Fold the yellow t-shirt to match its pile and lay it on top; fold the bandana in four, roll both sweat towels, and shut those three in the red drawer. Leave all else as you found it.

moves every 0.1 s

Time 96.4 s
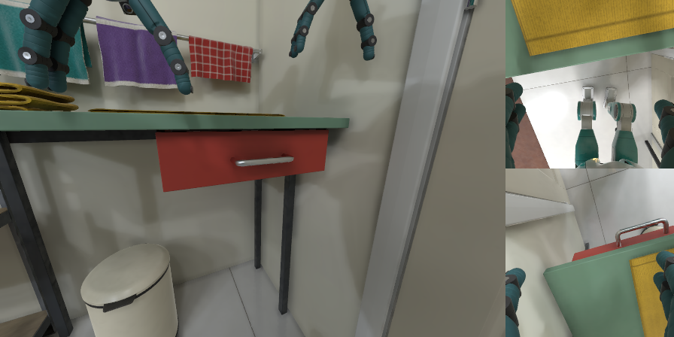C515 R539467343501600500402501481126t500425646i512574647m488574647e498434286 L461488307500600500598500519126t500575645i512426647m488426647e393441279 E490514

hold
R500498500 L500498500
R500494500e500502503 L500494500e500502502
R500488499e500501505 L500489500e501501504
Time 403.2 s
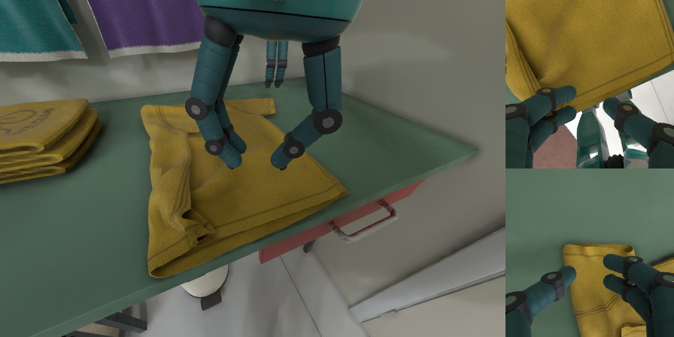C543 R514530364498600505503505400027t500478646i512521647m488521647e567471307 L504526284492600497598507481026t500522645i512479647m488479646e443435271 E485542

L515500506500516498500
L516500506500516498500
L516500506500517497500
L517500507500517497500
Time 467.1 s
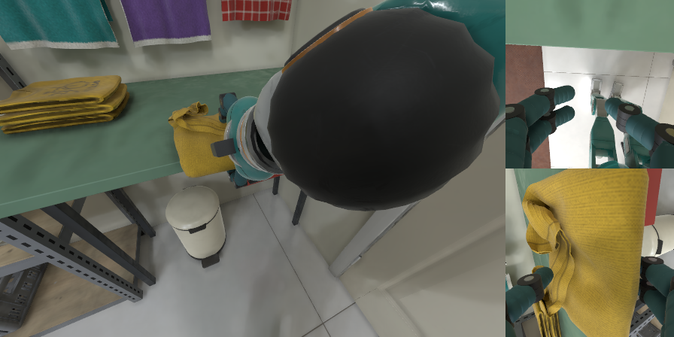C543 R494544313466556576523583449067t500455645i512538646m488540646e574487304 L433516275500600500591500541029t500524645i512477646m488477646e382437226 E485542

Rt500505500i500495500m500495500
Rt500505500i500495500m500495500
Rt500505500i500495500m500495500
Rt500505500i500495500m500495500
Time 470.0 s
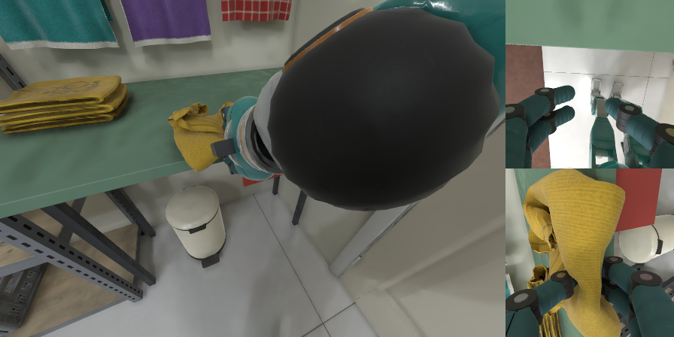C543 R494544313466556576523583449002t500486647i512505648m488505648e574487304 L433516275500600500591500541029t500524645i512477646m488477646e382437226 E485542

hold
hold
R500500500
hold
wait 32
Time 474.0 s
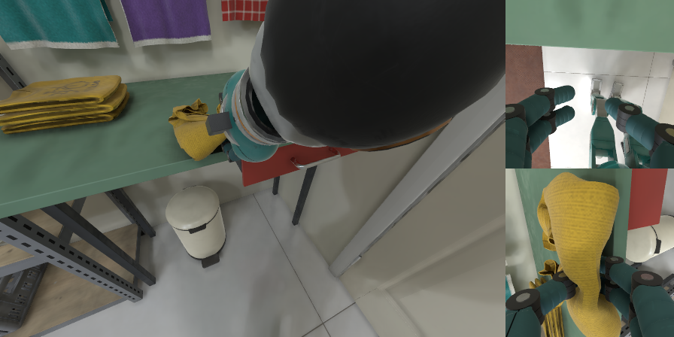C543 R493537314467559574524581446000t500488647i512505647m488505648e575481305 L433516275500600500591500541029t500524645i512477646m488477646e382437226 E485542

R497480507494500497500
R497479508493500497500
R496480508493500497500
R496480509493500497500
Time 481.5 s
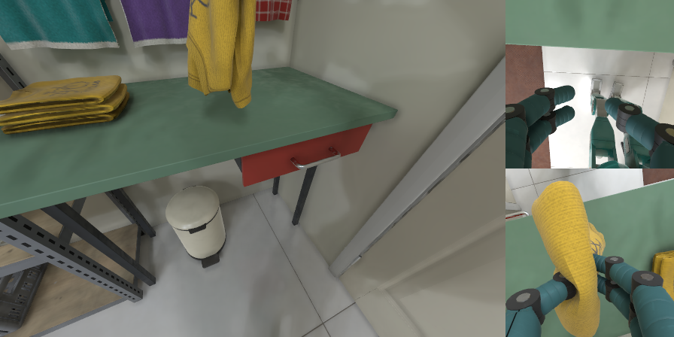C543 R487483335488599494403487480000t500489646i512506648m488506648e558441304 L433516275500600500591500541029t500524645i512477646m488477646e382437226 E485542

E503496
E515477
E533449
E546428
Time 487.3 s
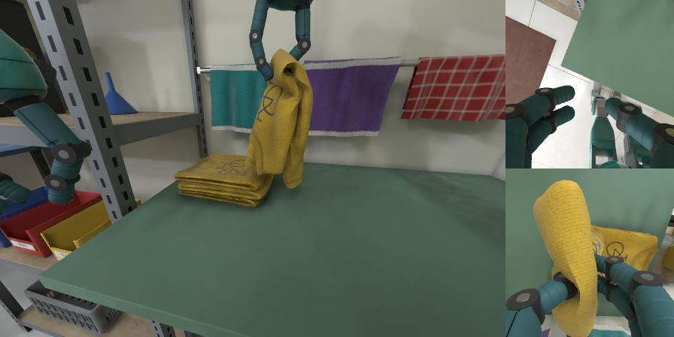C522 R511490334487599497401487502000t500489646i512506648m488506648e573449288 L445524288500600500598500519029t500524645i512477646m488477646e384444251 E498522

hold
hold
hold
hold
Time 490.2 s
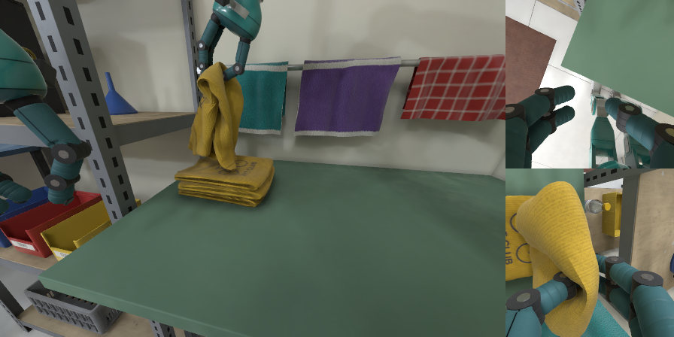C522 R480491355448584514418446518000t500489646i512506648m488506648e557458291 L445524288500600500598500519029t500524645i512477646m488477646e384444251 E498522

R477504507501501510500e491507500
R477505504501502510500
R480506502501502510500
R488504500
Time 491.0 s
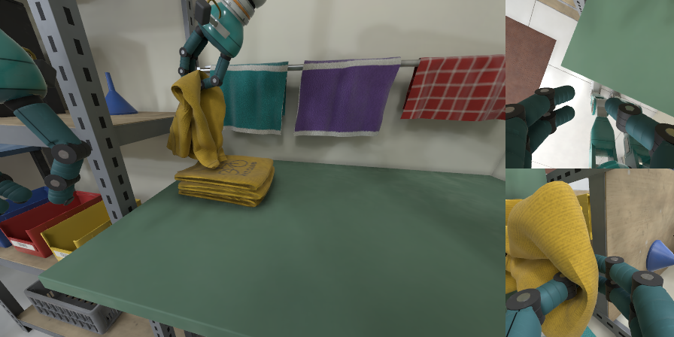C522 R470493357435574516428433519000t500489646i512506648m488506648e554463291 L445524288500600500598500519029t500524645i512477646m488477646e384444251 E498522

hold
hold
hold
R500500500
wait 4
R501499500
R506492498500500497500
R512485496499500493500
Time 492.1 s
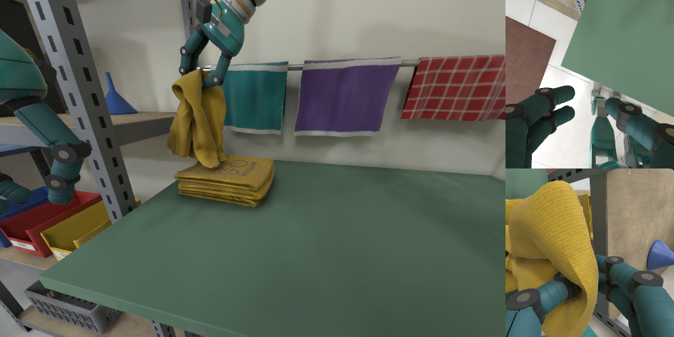C522 R471492356436575516427434519000t500489646i512506648m488506648e555462291 L445524288500600500598500519029t500524645i512477646m488477646e384444251 E498522

R515483494498500491500
R517487493498501491500
R516491493498501490500
R515495494498500489500
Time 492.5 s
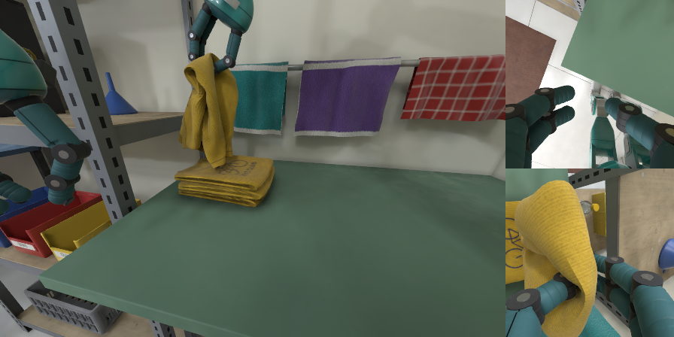C522 R478486354448584515419446521000t500489646i512506648m488506648e555455290 L445524288500600500598500519029t500524645i512477646m488477646e384444251 E498522

R514496494498500489500
R515497494498501489500
R517498493499501489500
R516499493499500490500
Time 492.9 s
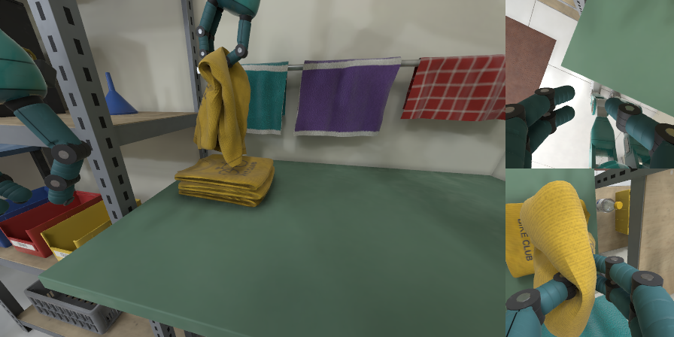C522 R485485351462592513411460523000t500489646i512506648m488506648e554451289 L445524288500600500598500519029t500524645i512477646m488477646e384444251 E498522

R510499496499500493500
hold
hold
hold
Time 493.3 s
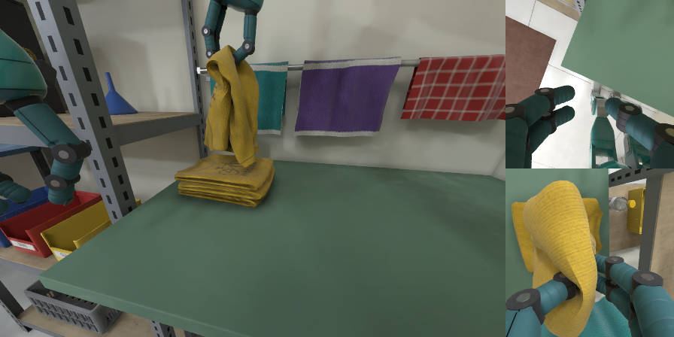C522 R488485350468594512409466523000t500489646i512506648m488506648e554450288 L445524288500600500598500519029t500524645i512477646m488477646e384444251 E498522

hold
R500499499
hold
hold
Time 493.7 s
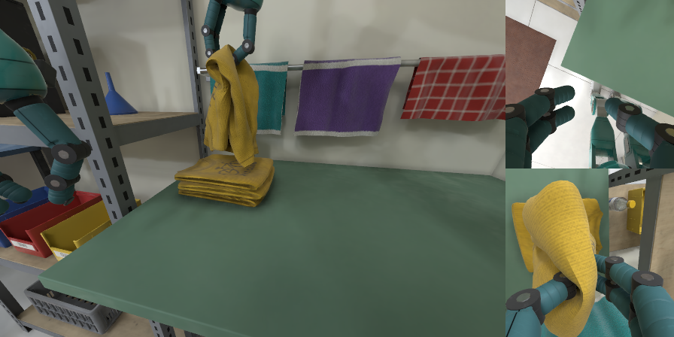C522 R488485350468594512409466523000t500489646i512506648m488506648e554449288 L445524288500600500598500519029t500524645i512477646m488477646e384444251 E498522

hold
hold
hold
hold
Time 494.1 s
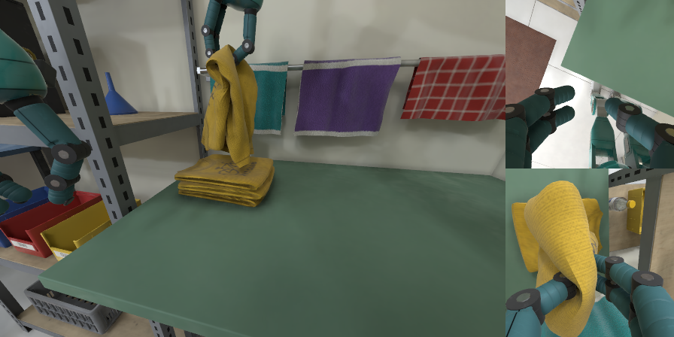C522 R488485350468594512409466523000t500489646i512506648m488506648e554449288 L445524288500600500598500519029t500524645i512477646m488477646e384444251 E498522

R500500499
R502500499 B500501501
R505500499 B501503502
R507500499500501500500 B502504503
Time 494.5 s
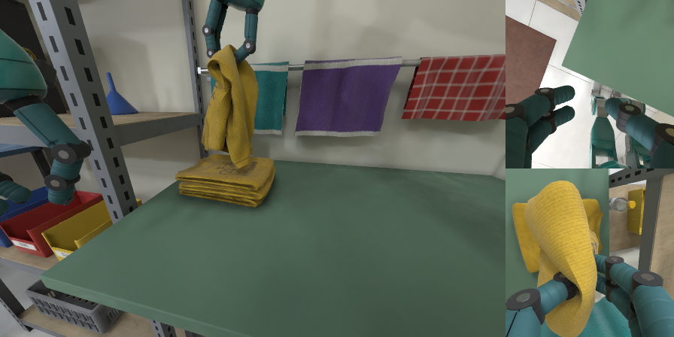C522 R489485349468594512409466523000t500489646i512506648m488506648e555450289 L445523288500600500598500519029t500524645i512477646m488477646e384444251 E498522

R509500499 B503505504
R511500498499501500500e515497500 B503506504
R514500497e517497500 B503508505
R515500496500501500500e519500499 B504509506
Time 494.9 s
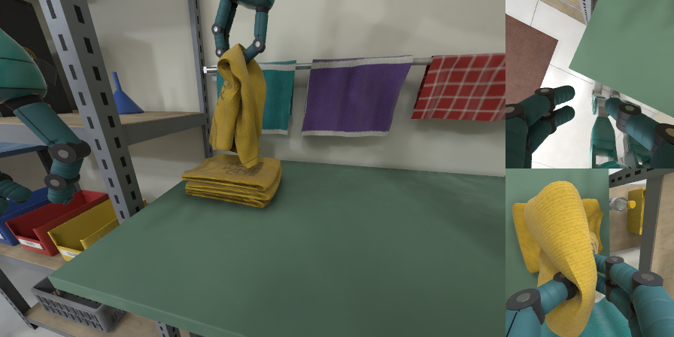C522 R493485348468594512409466524000t500489646i512506648m488506648e562449289 L445523288500600500598500519029t500524645i512477646m488477646e384444251 E498522

R517499496500501500500e521500498 B504510507
R519500496500502500500 B505511508
R521502496 B505512509
R521499495500502500500 B505512509
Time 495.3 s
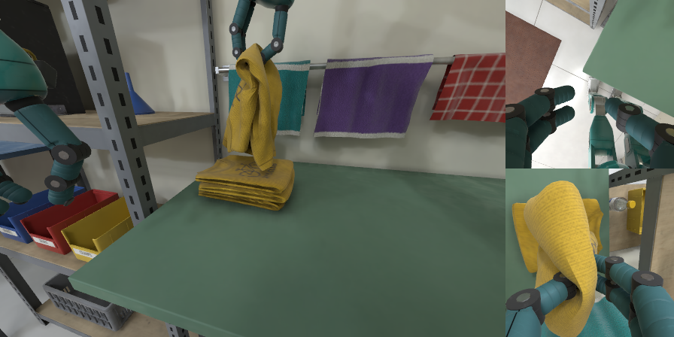C522 R502485347468594513410465526000t500489646i512506648m488506648e572449288 L445524288500600500598500519029t500524645i512477646m488477646e384444251 E498522

R522500494499502500500 B506513509
R524499494499502500500 B506514510
R525500494500502500500 B506515511
R525501493500502500500 B506515511
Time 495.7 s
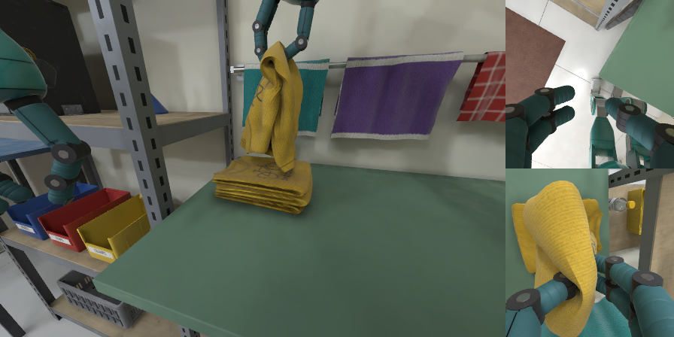C522 R512485344468594514411465529000t500489646i512506648m488506648e583450287 L445524288500600500598500519029t500524645i512477646m488477646e384444251 E498522

R526499493500502500500 B507515510
R526500493499502499500 B507515510
R526500493499502499500e523498490 B507515511
R525500492500502500500e524498489 B506515511
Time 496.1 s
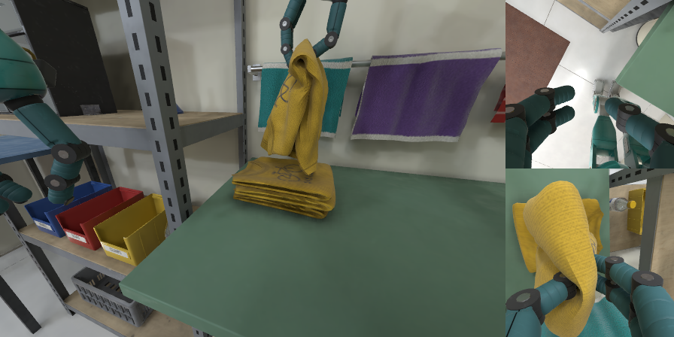C522 R524485341469594515412466532000t500489646i512506648m488506648e593450283 L445523288500600500598500519029t500524645i512477646m488477646e384444251 E498522

R525500491500502500500e524499488 B506515511
R525499491500502500500 B506515511
R524500493499502500500 B506514510
R523500493499502500500 B506513510
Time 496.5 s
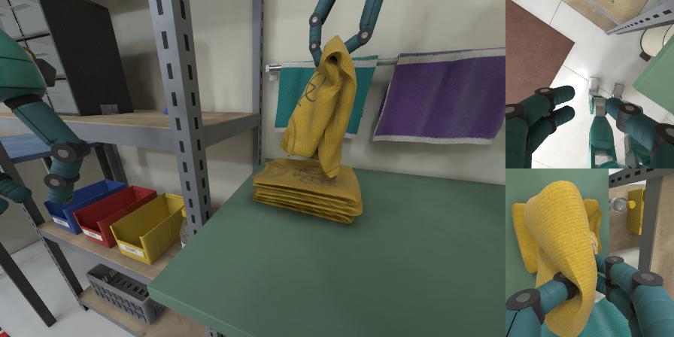C522 R535484338469594516413466535000t500489646i512506648m488506648e603450278 L445523288500600500598500519029t500524645i512477646m488477646e384444251 E498522

R522500492500502500500 B506513509
R520500492500502500500 B506512509
R518500493 B505511508
R517500494499501500500 B504511507
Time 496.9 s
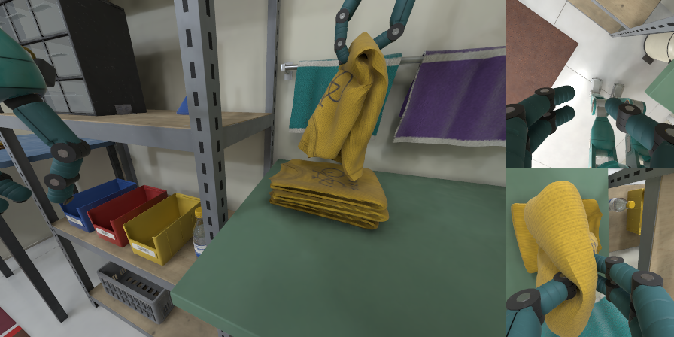C522 R543484335470594517414466537000t500489646i512506648m488506648e611451273 L445523288500600500598500519029t500524645i512477646m488477646e384444251 E498522

R516500495500502500500 B504510506
R514500495 B504508506
R512500495500501500500 B503507506
R510500496 B503506505
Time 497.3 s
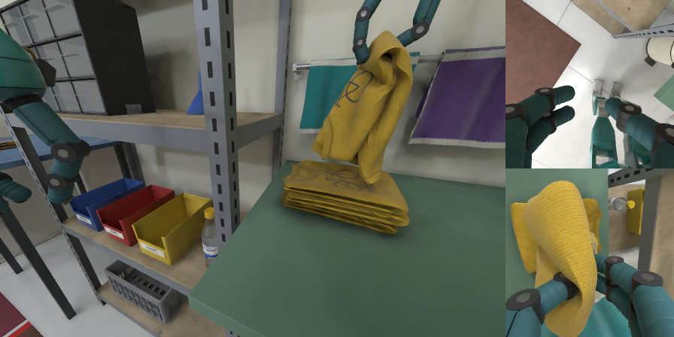C522 R550485333470594518415465539000t500489646i512506648m488506648e615451270 L445523288500600500598500519029t500524645i512477646m488477646e384444251 E498522

R507500497 B502505503
R505500498 B501503502
R504500498 B501502501
R502499499500501500500
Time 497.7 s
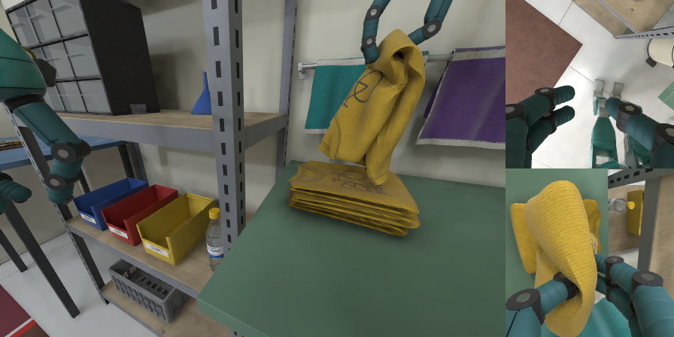C522 R552485332470594518415465539000t500489646i512506648m488506648e617451268 L445523288500600500598500519029t500524645i512477646m488477646e384444251 E498522

hold
hold
hold
hold
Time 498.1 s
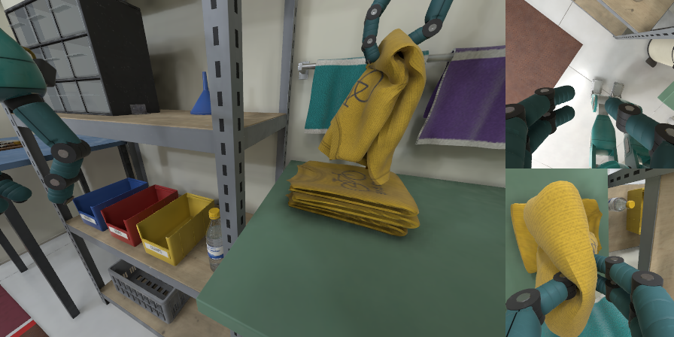C522 R552484332470594518415466540000t500489646i512506648m488506648e617451268 L445523288500600500598500519029t500524645i512477646m488477646e384444251 E498522

R500500500
hold
hold
hold
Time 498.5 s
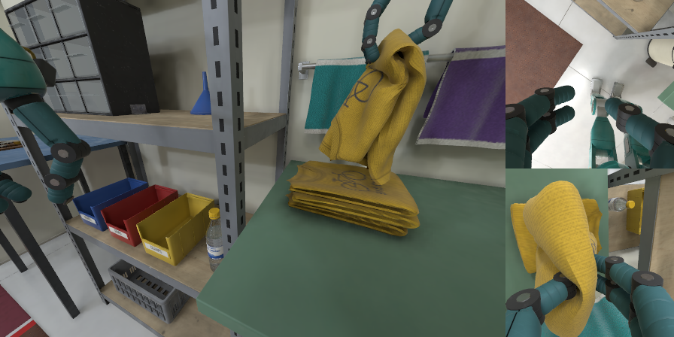C522 R552484332470594518415466540000t500489646i512506648m488506648e617451268 L445523288500600500598500519029t500524645i512477646m488477646e384444251 E498522

hold
hold
hold
hold
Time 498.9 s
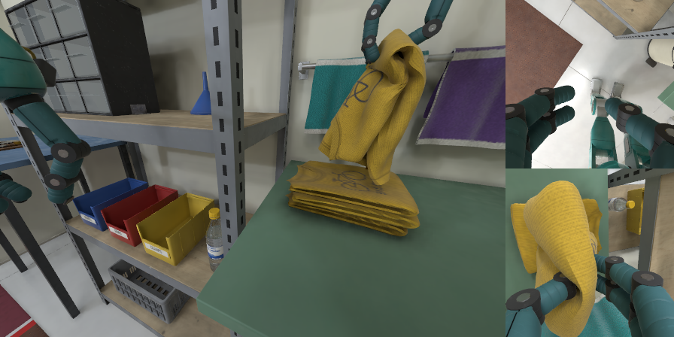C522 R552485332470594518415466540000t500489646i512506648m488506648e617451268 L445523288500600500598500519029t500524645i512477646m488477646e384444251 E498522

hold
hold
hold
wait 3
R493500504
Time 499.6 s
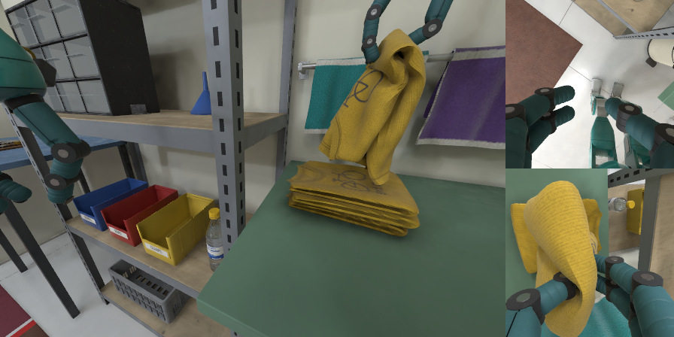C522 R552484332470594518415466540000t500489646i512506648m488506648e617451268 L445523288500600500598500519029t500524645i512477646m488477646e384444251 E498522

R487500508500500499500
R484500509499500498500
R484499509
R484499509500500499500
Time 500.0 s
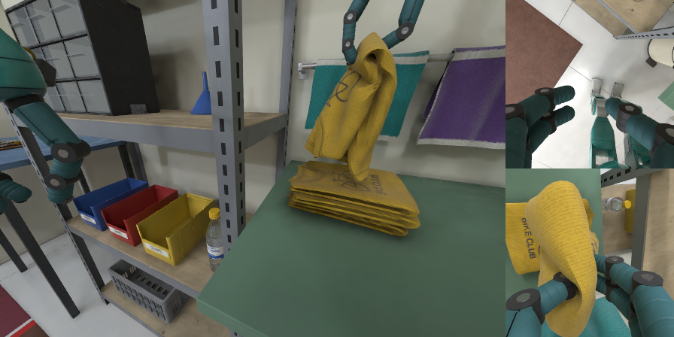C522 R545484336472594517414467540000t500489646i512506648m488506648e611451273 L445523288500600500598500519029t500524645i512477646m488477646e384444251 E498522

R484500509500500499500
R484500509500500498500
R485500509
R484499509500500499500
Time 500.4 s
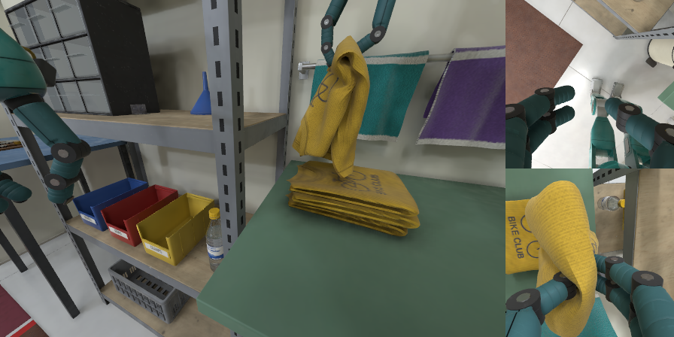C522 R538485340474595516414469540000t500489646i512506648m488506648e604450278 L445523288500600500598500519029t500524645i512477646m488477646e384444251 E498522

R484500508499500499500
R484500508500500498500
R485500509500500498500
R484499509499500498500
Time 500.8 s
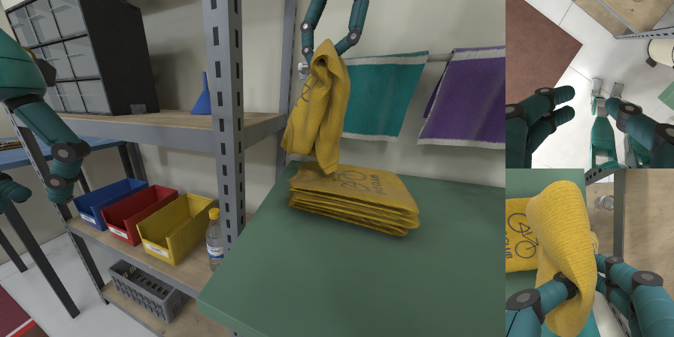C522 R531485343476596515413472540000t500489646i512506648m488506648e595450282 L445523288500600500598500519029t500524645i512477646m488477646e384444251 E498522

R484500509499500498500
R484499509500500498500
R484500509499500497500
R485503508499500496500
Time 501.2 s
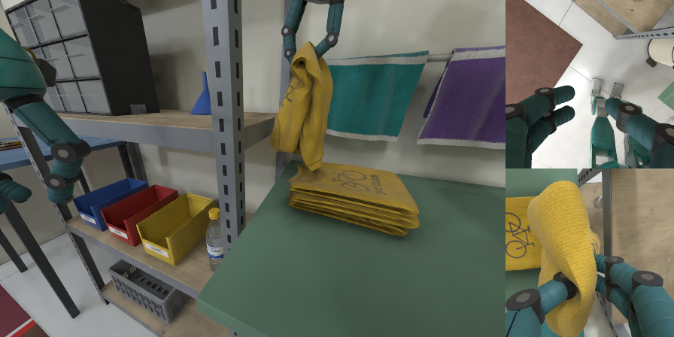C522 R524485347480597513412476540000t500489646i512506647m488506648e585449286 L445523288500600500598500519029t500524645i512477646m488477646e384444251 E498522

R486507507499501496500
R490512504499501497500e486500504
R495516502499500498500e494503502
R499517501
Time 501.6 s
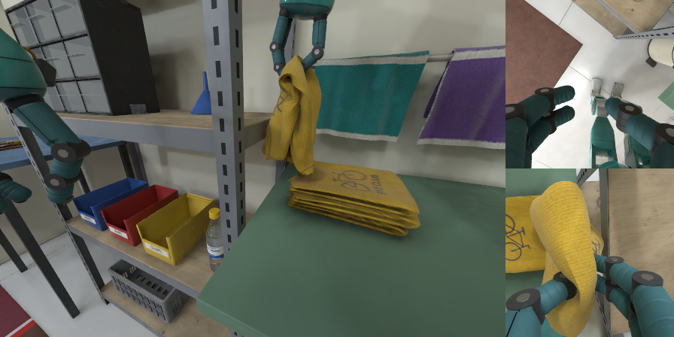C522 R521491349484598512411481541000t500489646i512506647m488506648e579450288 L445523288500600500598500519029t500524645i512477646m488477646e384444251 E498522

R502516499
R508515497501500501500
R512510495501500502500
R515506493501500503500
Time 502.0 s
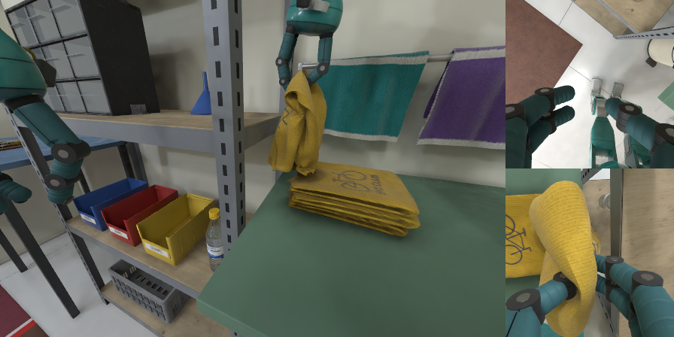C522 R524496347482598513411479541000t500489646i512506647m488506648e584453287 L445523288500600500598500519029t500524645i512477646m488477646e384444251 E498522

R516504492501500503500
R516505492500500503500
R515505493500500503500
R516506493501500504500
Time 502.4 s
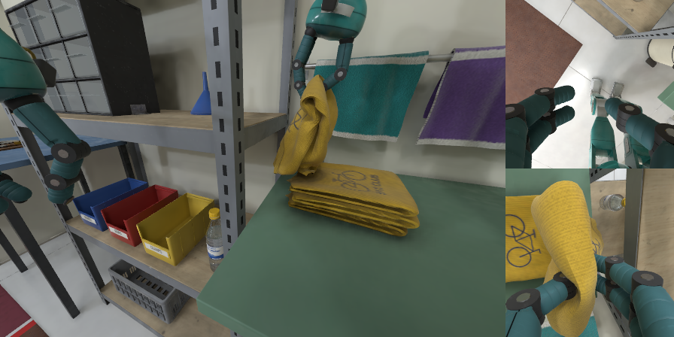C522 R531498344478596514413474541000t500489646i512506647m488506648e594455284 L445523288500600500598500519029t500524645i512477646m488477646e384444251 E498522

R516506492502500505500
R516506492502499505500
R516506493502499505500
R516506493502500505500e523503486
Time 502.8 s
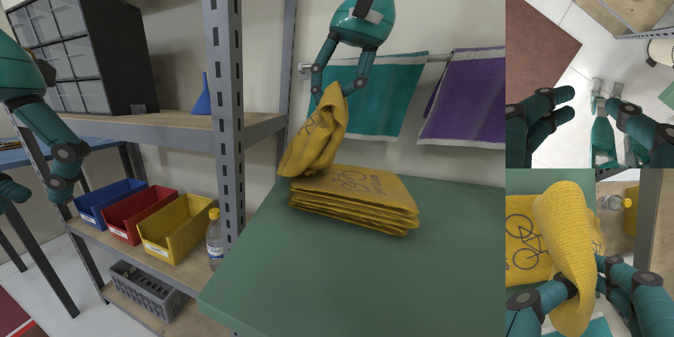C522 R538501341470594518415466539000t500489646i512506647m488506648e605459279 L445523288500600500598500519029t500524645i512477646m488477646e384444251 E498522

R515506493501500505500
R509504495
hold
R499500500500500500500
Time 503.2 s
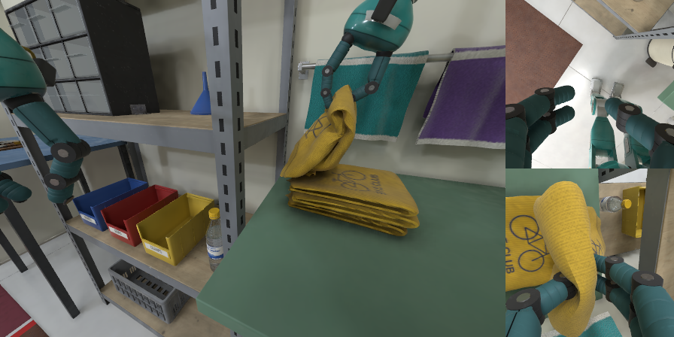C522 R541502339467593518416462539000t500489646i512506647m488506648e611459275 L445523288500600500598500519029t500524645i512477646m488477646e384444251 E498522

hold
hold
hold
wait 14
R506503497501500502500
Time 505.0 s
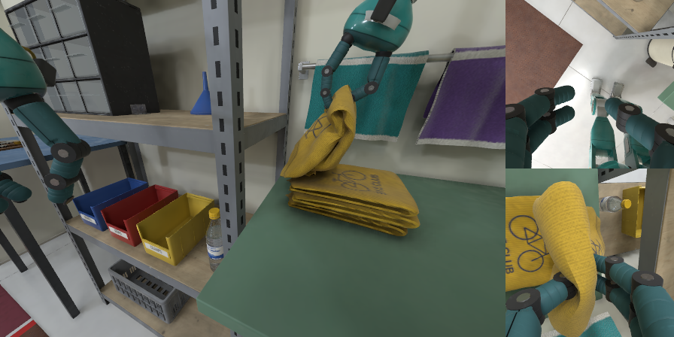C522 R541502339467593518416462539000t500489646i512506647m488506648e611459275 L445523288500600500598500519029t500524645i512477646m488477646e384444251 E498522

R512506495502500504500
R514507494502500506500
R513508494502500506500
R512509494501499506500
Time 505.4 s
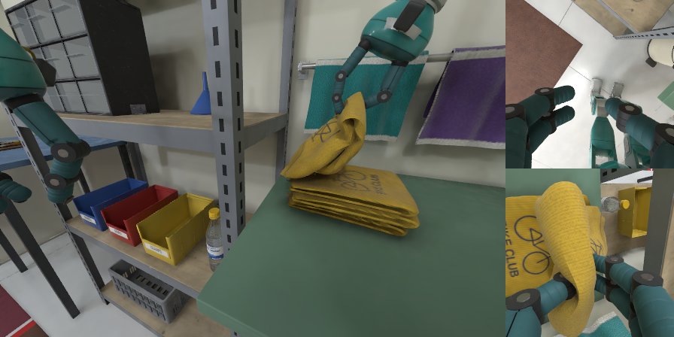C522 R546505337460589521419455538000t500489646i512506647m488506648e618462270 L445523288500600500598500519029t500524645i512477646m488477646e384444251 E498522

R512509494501499506500
R512509494502500506500
R512510494502500507500
R511510494502500508500
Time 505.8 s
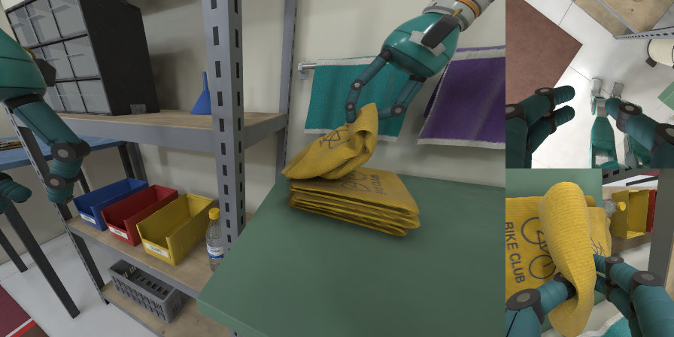C522 R551509335452585523423447536000t500489646i512506647m488506648e625465263 L445523288500600500598500519029t500524645i512477646m488477646e384444251 E498522

R511511495503500508500
R510512495503499508500
R510513495502499509500
R509512495503500509500
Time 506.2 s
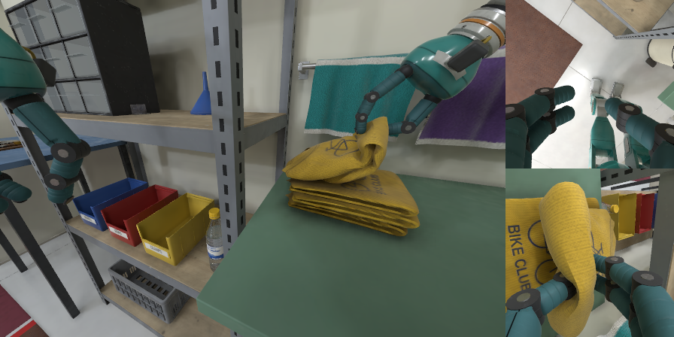C522 R556514333442577526430436533000t500489646i512506648m488506648e631469256 L445523288500600500598500519029t500524645i512477646m488477646e384444251 E498522

R509512496503500509500
R509512496503499509500
R509513496503500509500
R508513496503500509500
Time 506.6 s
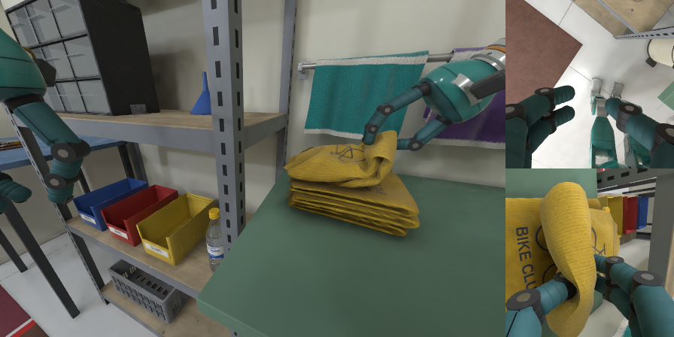C522 R560519331432567529439426530000t500489646i512506648m488506648e635473249 L445523288500600500598500519029t500524645i512477646m488477646e384444251 E498522

R507512496503499509500e505508489
R507512496502499509500e505509490
R507512496503500509500e504513490
R507513497503500509500e504517490
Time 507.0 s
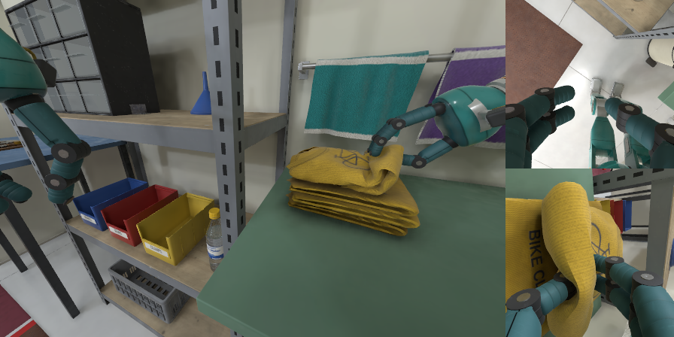C522 R563525329424557531450418526000t500489646i512506648m488506648e638478244 L445524288500600500598500519029t500524645i512477646m488477646e384444251 E498522

R507508498503500508500
R504509498
R501501500501500502500
hold
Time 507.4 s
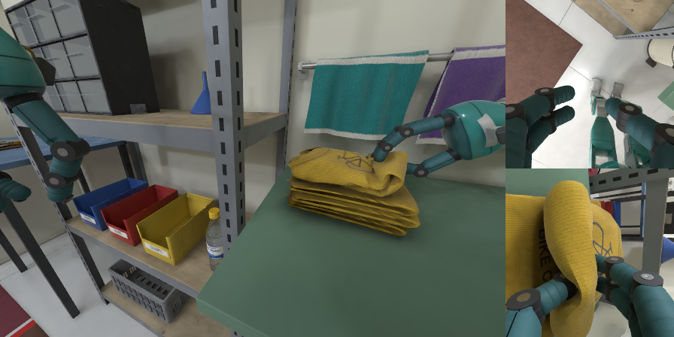C522 R565527329420550533456413524000t500489646i512506648m488506648e638482242 L445523288500600500598500519029t500524645i512477646m488477646e384444251 E498522

hold
hold
hold
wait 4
R500502499501500503500
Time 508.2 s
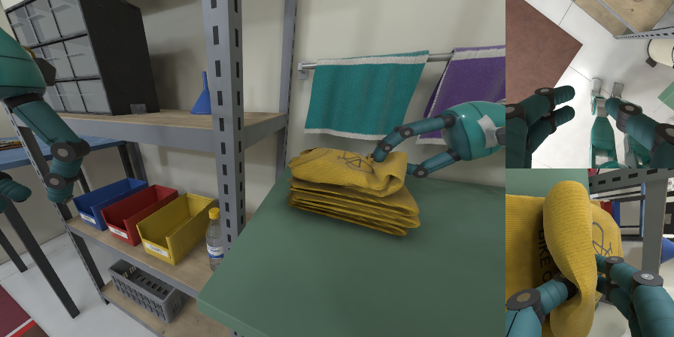C522 R565527329419549533456413523000t500489646i512506648m488506648e638482242 L445523288500600500598500519029t500524645i512477646m488477646e384444251 E498522

R501504499502500506500
R503506499503500507500e499522493
R503505499503500507500e499524492
R503505499503500507500e498523493
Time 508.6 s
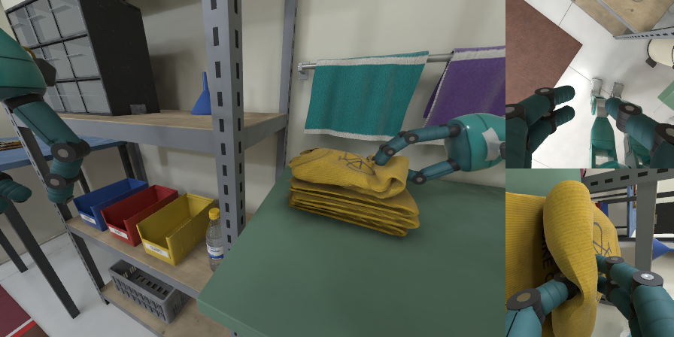C522 R566529328415540535466408520000t500489646i512506648m488506648e638490239 L445523288500600500598500519029t500524645i512477646m488477646e384444251 E498522

R502506499503500507500e497521494
Re498513496
hold
hold
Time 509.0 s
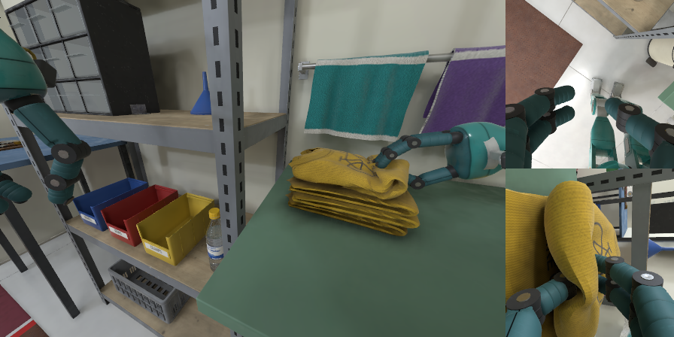C522 R566530328413535535470406518000t500489646i512506648m488506648e637496237 L445523288500600500598500519029t500524645i512477646m488477646e384444251 E498522

hold
hold
Ri500500498m500500498
Ri500507499m500507499
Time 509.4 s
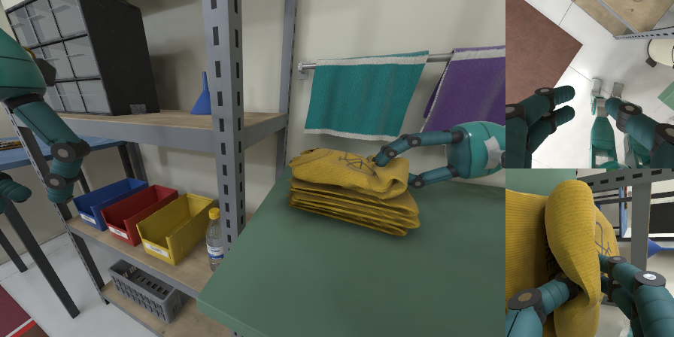C522 R566530328413535535470406518001t500493645i512511648m488511649e638496237 L445523288500600500598500519029t500524645i512477646m488477646e384444251 E498522

Ri500507499m500507499
Ri500507499m500507499
Ri500507498m500507498
Ri500507498m500507498
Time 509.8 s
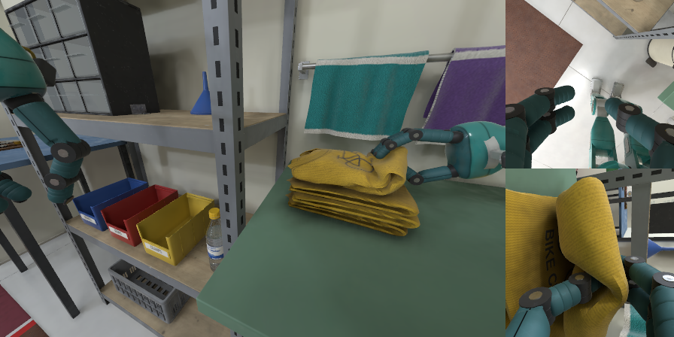C522 R566530328413535535470406518000t500508637i512525648m488526648e638496237 L445523288500600500598500519029t500524645i512477646m488477646e384444251 E498522

Ri500509499m500508499
Ri500511500m500510500
Ri500511499m500511499
Ri500508499
